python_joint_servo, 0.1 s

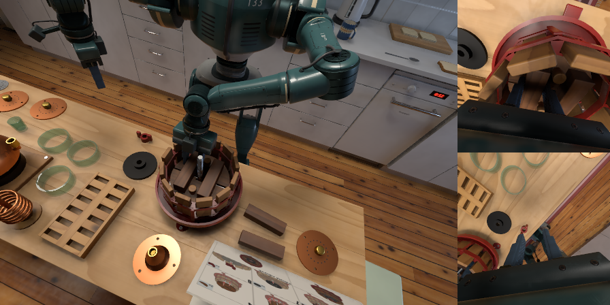R joints 115 83 -104 128 -82 97 -88, 329 -339 244, 1 -3 -100, -73 -69 1, 34. L joints 95 10 -110 94 -99 68 78, 455 -23 113, 20 -3 -98, 16 99 0, 34. Torso joints 421. Base. Camera 796 91 653, -60 -2 -80, -18 98 11
right.servo_j([2.005, 1.441, -1.821, 2.240, -1.439, 1.692, -1.532])
right.gripper.move(0.034)
left.servo_j([1.656, 0.168, -1.920, 1.644, -1.724, 1.181, 1.363])
left.gripper.move(0.034)
torso.move(0.421)
base.move(0.000, 0.000, 0.000)

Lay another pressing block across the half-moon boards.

right.servo_j([2.005, 1.441, -1.821, 2.241, -1.438, 1.693, -1.531])
left.servo_j([1.654, 0.168, -1.923, 1.644, -1.728, 1.178, 1.366])
left.gripper.move(0.049)
